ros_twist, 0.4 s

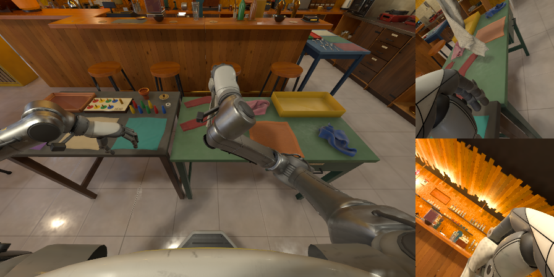R 609 -29 1201, 82 7 -57, 57 5 82, 0, tips 18 45 133, 25 59 135, 6 59 135, -11 55 131. L 461 343 1000, 0 0 -100, -50 87 0, 69, tips 12 -8 134, 25 -94 135, 7 -93 135, -11 -94 131. Base. Head 0 50. Camera 132 2 1457, 64 0 -77, 0 -100 0

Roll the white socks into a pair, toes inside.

right_twist: {linear: {x: -0.073, y: 0.011, z: -0.016}, angular: {x: 0.00, y: 0.00, z: -0.08}}
right_gripper: {position: 0.000}
right_thumb: {thumb_x: 0.000, thumb_y: 0.000, thumb_z: 0.000}
right_index: {index_x: 0.000, index_y: 0.000, index_z: 0.000}
right_middle: {middle_x: 0.000, middle_y: 0.000, middle_z: 0.000}
right_ring: {ring_x: 0.000, ring_y: 0.000, ring_z: 0.000}
left_twist: {linear: {x: 0.000, y: 0.000, z: 0.000}, angular: {x: 0.00, y: 0.00, z: 0.00}}
left_gripper: {position: 0.069}
left_thumb: {thumb_x: 0.000, thumb_y: 0.000, thumb_z: 0.000}
left_index: {index_x: 0.000, index_y: 0.000, index_z: 0.000}
left_middle: {middle_x: 0.000, middle_y: 0.000, middle_z: 0.000}
left_ring: {ring_x: 0.000, ring_y: 0.000, ring_z: 0.000}
cmd_vel: {linear: {x: 0.000, y: 0.000}, angular: {z: 0.000}}
head: {pan: 0.00, tilt: 0.00}
